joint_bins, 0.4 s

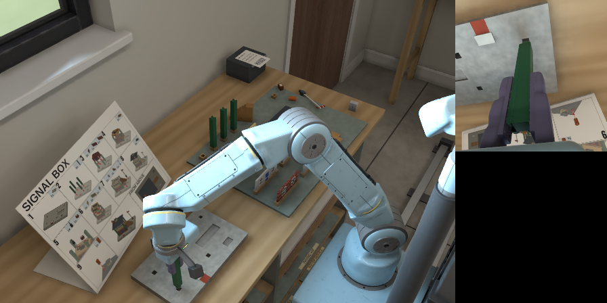R joints -37 31 23 84 -35 80 39, 394 427 122, -1 0 -100, 0 100 0, 15. Torso joints 403. Base. Camera -74 863 1062, 43 -60 -68, -82 -58 0

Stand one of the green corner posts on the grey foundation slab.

129 128 128 134 130 119 132 30 128 128 128 128
